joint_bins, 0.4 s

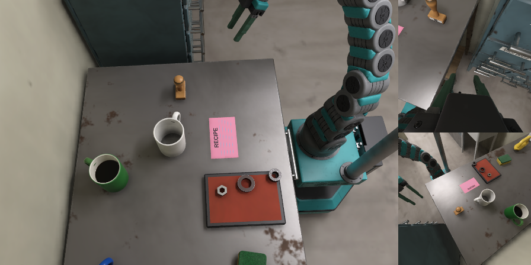R joints -17 -5 19 12 140 -37 155, 414 -193 940, 44 14 -89, 28 -96 -1, 44. Torso joints 213. Camera 525 501 1727, 1 -41 -91, -100 4 -3

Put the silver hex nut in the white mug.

100 126 125 129 152 129 124 140 128
